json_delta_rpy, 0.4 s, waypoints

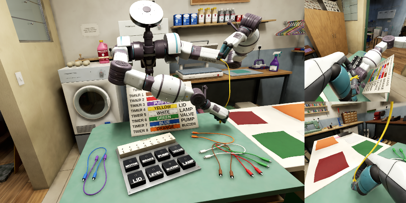R 571 368 44, -49 36 -80, 72 69 -13, 0, tips 21 44 153, 25 71 155, 9 55 79. L 548 341 403, -28 -40 -87, -80 60 -1, 0, tips 24 -43 133, 27 -70 136, 9 -56 78. Base. Camera 1442 -127 536, -93 8 -35, 11 99 -7

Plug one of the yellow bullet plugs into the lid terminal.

{"right": {"position": {"x": -0.4, "y": -14.8, "z": 39.0}, "rotation": {"roll": -0.5, "pitch": -0.1, "yaw": -0.8}, "thumb": {"thumb_x": 2.5, "thumb_y": 18.7, "thumb_z": -6.5}, "index": {"index_x": 2.2, "index_y": -18.3, "index_z": -7.8}, "middle": {"middle_x": 0.0, "middle_y": 0.0, "middle_z": -0.1}}, "left": {"position": {"x": -37.4, "y": 45.6, "z": -70.3}, "rotation": {"roll": 9.4, "pitch": -6.9, "yaw": -15.4}, "thumb": {"thumb_x": 0.4, "thumb_y": -7.1, "thumb_z": -2.7}, "index": {"index_x": 1.1, "index_y": 7.2, "index_z": -3.5}, "middle": {"middle_x": 0.0, "middle_y": 0.0, "middle_z": -0.1}}}
